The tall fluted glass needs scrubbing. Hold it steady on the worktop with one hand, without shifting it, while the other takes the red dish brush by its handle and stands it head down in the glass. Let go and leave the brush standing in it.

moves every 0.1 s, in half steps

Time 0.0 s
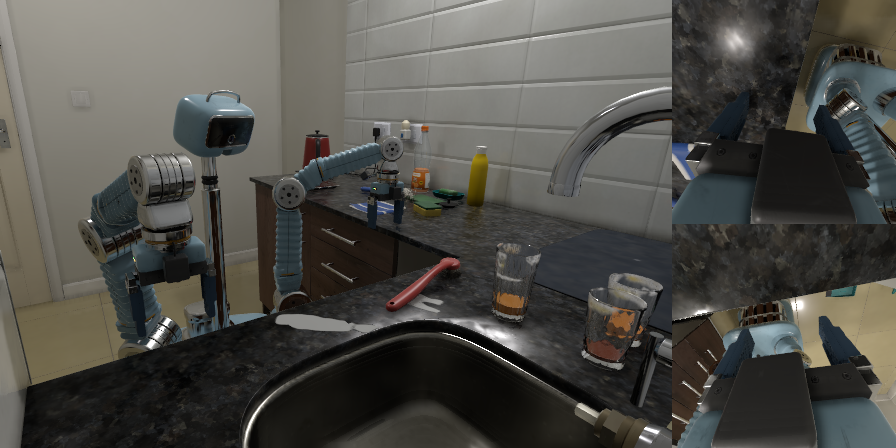C516 R438584388500600500418500443094e388562437 L539585535500600500418500443094e467559528

R498498502 L498498502
R498492502 L498492502
R500480502e500484500 L498480502e500484500
R500464500e500466500 L500464500e500466500
R500450500e500452500 L500450500e500450500
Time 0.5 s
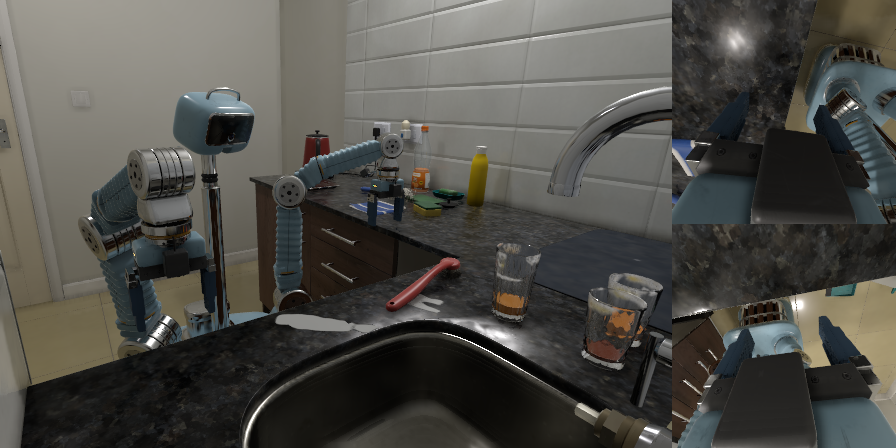C516 R438581388500600500418500443094e388560437 L539581535500600500418500443094e467556528

R498440500e506450499 L500440502e504450501
R498438502e506452499 L498438502e504452501
R498444502e504452499 L498444502e502452500
R498448502e500452500 L498448500e500452500
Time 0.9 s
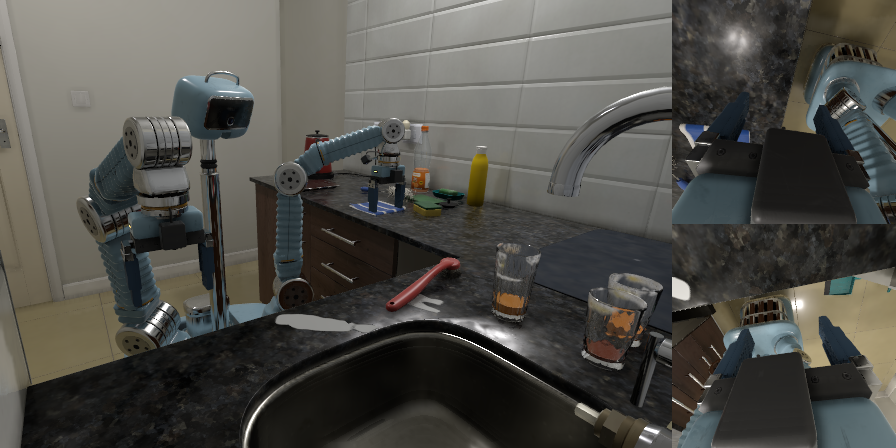C516 R438570388500600500418500443094e389551437 L539571535500600500418500443094e468547528

R500450502e500452500 L500450500e500452500
R500450502e500452500 L500450502e500452500
R500452500e500452500 L500452502e500452500
R498454500e496450501 L498454502e498452500
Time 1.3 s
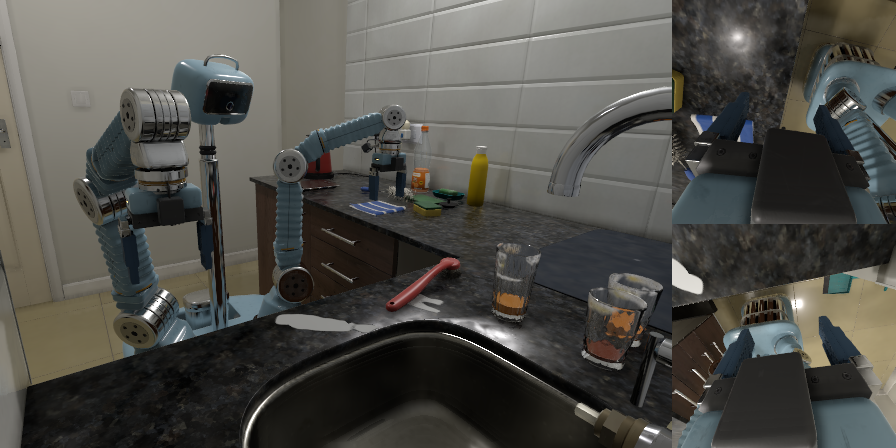C516 R438561388500600500418500443094e389541437 L539562535500600500418500443094e468538528

R498464500e491452502 L498464502e494452499
R498478502 L498478502
hold
hold
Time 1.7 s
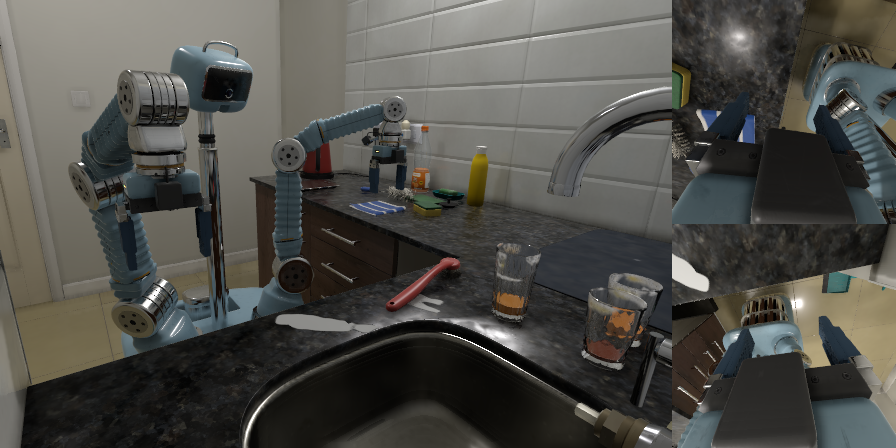C516 R438557387500600500418500443094e388535437 L539558535500600500418500443094e467532528

L498498481500506500500
L497502458500512498500
L496506427498520498500
L496506411498524498500
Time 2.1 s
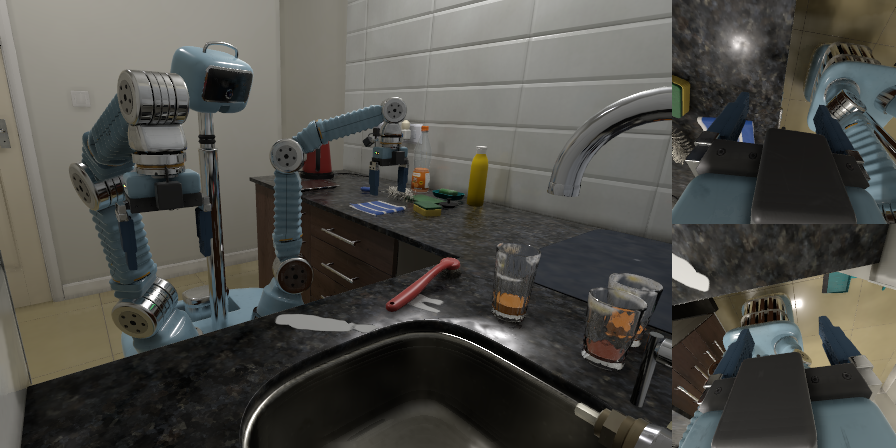C516 R438557387500600500418500443094e388535437 L539559528500600500415500448094e466532528

L496508394498530500500
L495510386498532498500e508498494
L495510380498534498500e514498493
L495510378498536498494e524498495
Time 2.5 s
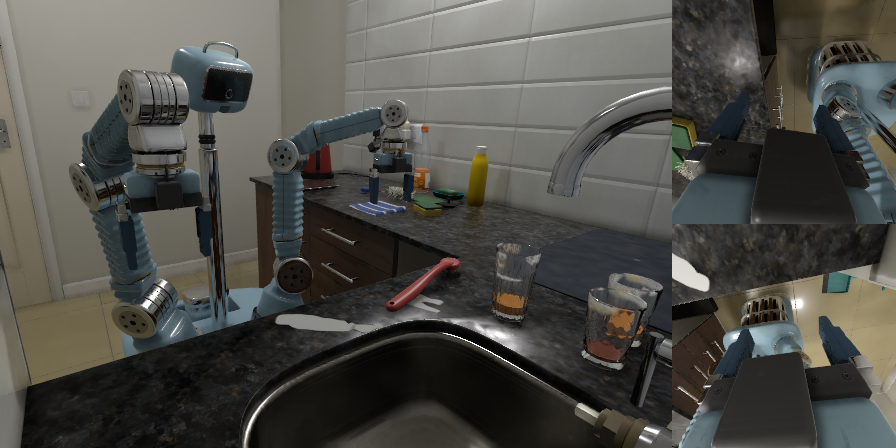C516 R438557387500600500418500443094e388535437 L539561507501600500406501466094e466532527

L495510378498536500500e537498498
L497512380498534500495
L497512380497534497500
L497512378497534497495
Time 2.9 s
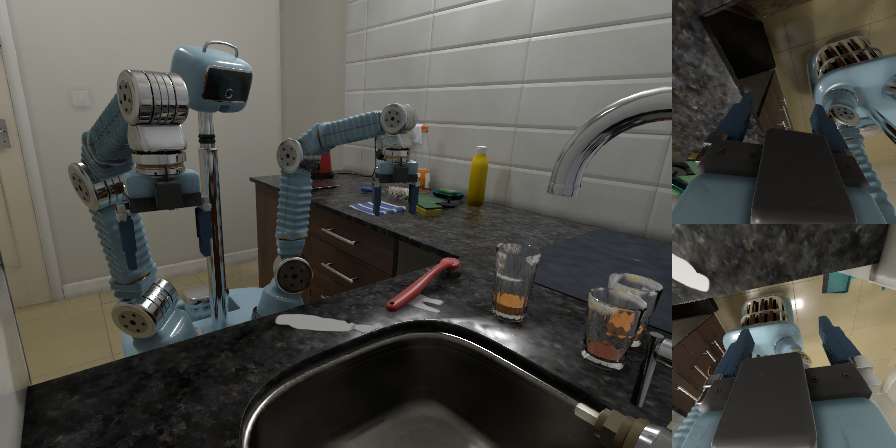C516 R438557387500600500418500443094e388535437 L538563484502600500401502488083e475532527

L496512382498534500500
L496510390498530500494
L498508391496532499500e689562498
L499508387494532499495
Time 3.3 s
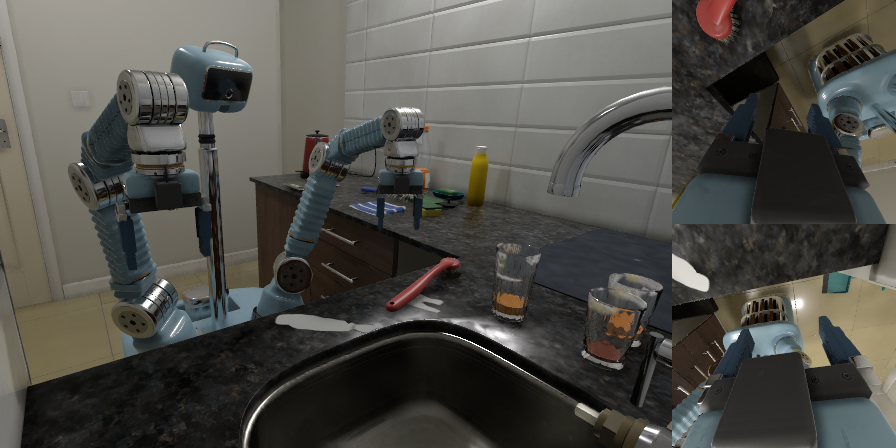C516 R438557387500600500418500443094e388535437 L538566464503600499400503509072e500538529

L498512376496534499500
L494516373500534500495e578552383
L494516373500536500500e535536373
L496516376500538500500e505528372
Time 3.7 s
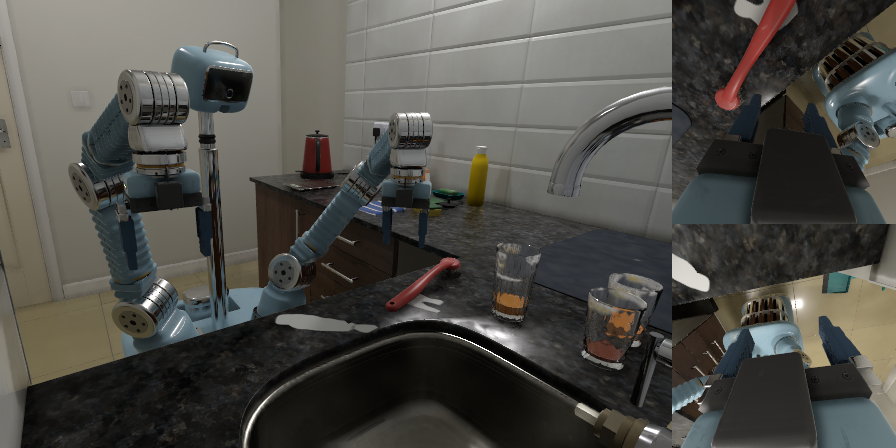C516 R438557387500600500418500443094e388535437 L537568441502600498405502531062e519548510

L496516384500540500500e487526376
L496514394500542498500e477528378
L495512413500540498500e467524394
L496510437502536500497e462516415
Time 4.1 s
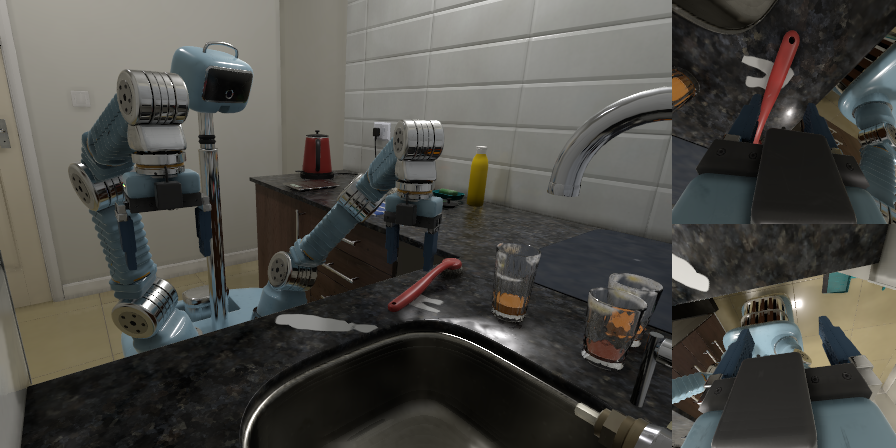C516 R438557387500600500418500443094e388536437 L537571420501600498416502554062e516553487

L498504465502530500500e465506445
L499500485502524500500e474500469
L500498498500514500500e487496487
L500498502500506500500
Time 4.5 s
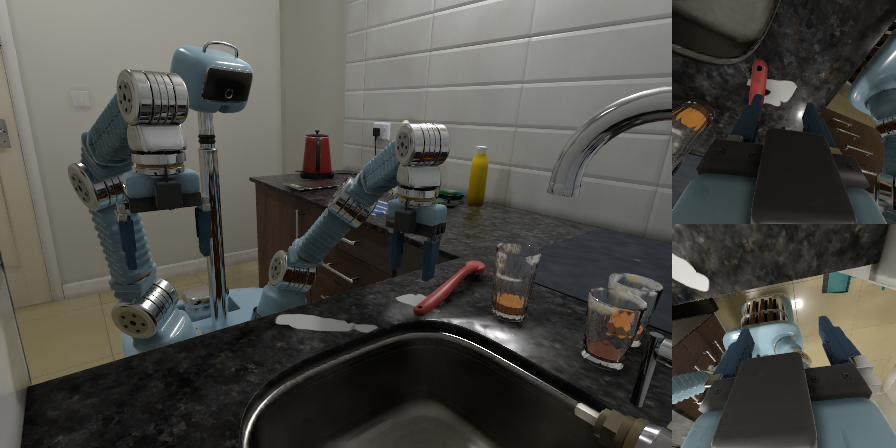C516 R438557387500600500418500443094e388535437 L537572416500600500426500567059e511554480

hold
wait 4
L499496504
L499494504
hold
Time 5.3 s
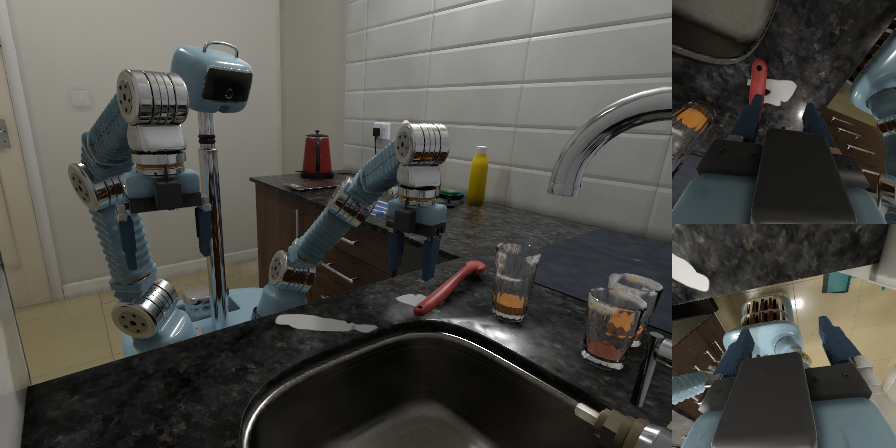C516 R438557387500600500418500443094e388535437 L537572416500600500426500567059e510553480

hold
hold
L517504498e492508480
L532510493e487514460
